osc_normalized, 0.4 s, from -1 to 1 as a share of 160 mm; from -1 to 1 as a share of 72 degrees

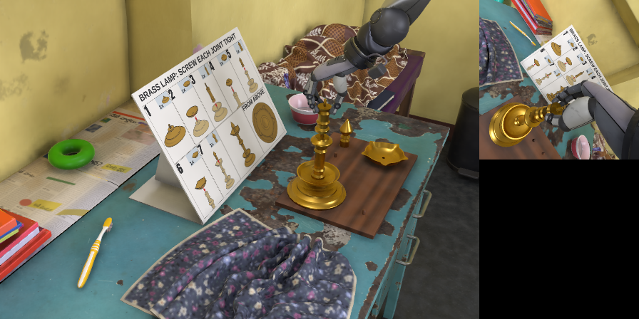R 489 -304 224, 0 0 -100, 91 -41 0, 21, tips 14 22 104, 18 55 105, 3 56 105, -11 51 102. Base. Camera 750 629 734, -8 -83 -55, -100 9 1

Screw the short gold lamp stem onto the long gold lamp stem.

[0.000, 0.000, -0.016, 0.000, 0.000, 0.000, 0.86, 0.000, 0.000, 0.000, 0.000, 0.000, 0.000, 0.000, 0.000, 0.000, 0.000, 0.000, 0.000, 0.000, 0.000, 0.000]
